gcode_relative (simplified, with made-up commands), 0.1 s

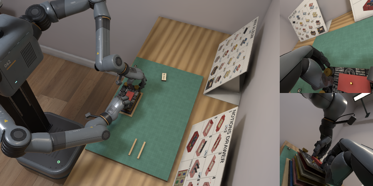R 571 111 90, 27 76 -59, 20 56 81, 0, tips 23 44 80, 23 38 119, 6 44 75, -13 41 66. L 587 214 94, 0 0 -100, -79 -62 0, 28, tips 17 -25 124, 26 -69 125, 6 -69 125, -13 -40 66. Base. Camera 920 -566 1205, -22 55 -81, 93 38 0

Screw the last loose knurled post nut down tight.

T1 G91 G1 X0.0 Y0.0 Z0.0 A0.0 B0.0 C0.0 S0.5
T2 G91 G1 X-0.4 Y0.3 Z0.4 A0.2 B-0.1 C11.8 S28.0
T2 M100 (index) 0.0 1.0 0.0
